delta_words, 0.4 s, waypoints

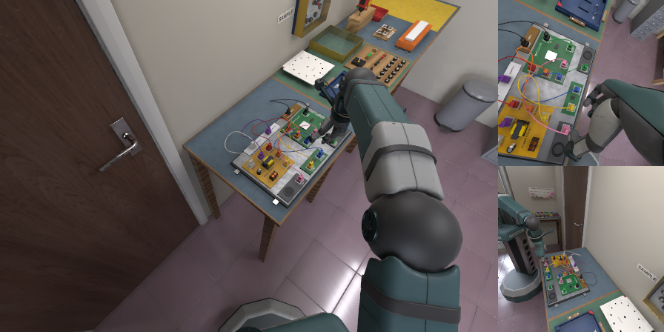R 209 591 448, -54 82 -20, 73 57 38, 34, tips 15 13 109, 15 80 110, 6 44 74. Base. Head 77 58. Camera 742, 0 85 52, 100 0 0

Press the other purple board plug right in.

done
